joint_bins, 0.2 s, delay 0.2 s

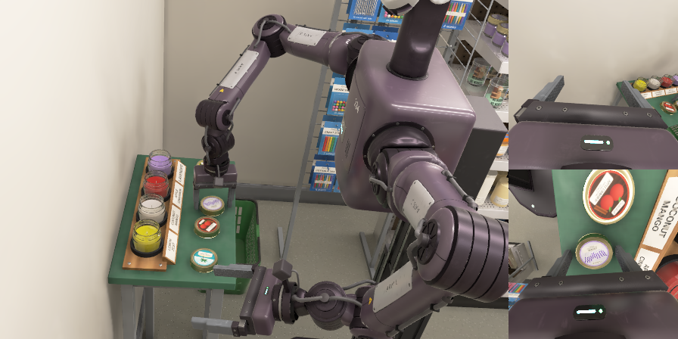R joints 79 45 -112 103 -63 -14 44, 407 -194 17, 0 0 -100, 97 23 0, 83. L joints -7 115 -73 142 66 -6 -115, 382 324 252, 94 -22 -27, -22 -98 2, 110. Torso joints 860. Base. Camera 373 943 1003, -5 -80 -60, -99 -3 11

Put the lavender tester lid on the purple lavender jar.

128 128 128 128 128 128 128 100 128 128 128 128 128 128 128 255 128 128 128 128
